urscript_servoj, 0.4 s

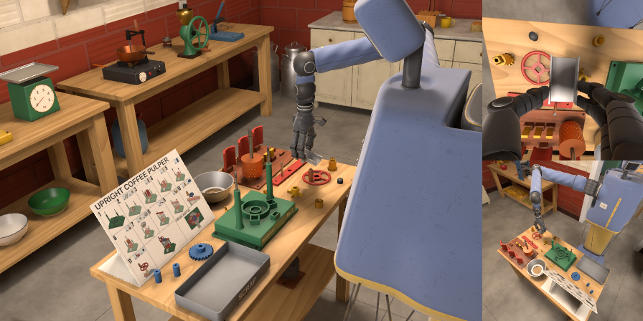R joints 116 79 -121 125 -82 1 48, 536 -507 149, 1 2 -100, 5 100 2, 43, tips 0 -33 175, 15 33 177, -15 33 177. Torso joints 654. Base. Camera -177 1094 1057, 47 -75 -47, -86 -50 -6
servoj([2.0208, 1.3726, -2.1071, 2.1883, -1.4302, 0.0171, 0.8425])
rq_move(183)
set_thumb([0.000, -0.033, 0.175])
set_index([0.015, 0.033, 0.177])
set_middle([-0.015, 0.033, 0.177])
set_torso([0.654])
set_base([0.000, 0.000, 0.0000])

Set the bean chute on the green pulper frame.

servoj([1.9823, 1.2585, -2.0667, 2.3491, -1.3951, 0.0323, 1.1101])
rq_move(208)
set_thumb([0.000, 0.004, 0.160])
set_index([0.015, 0.003, 0.167])
set_middle([-0.015, 0.004, 0.168])
set_torso([0.656])
set_base([0.000, 0.000, -0.0001])
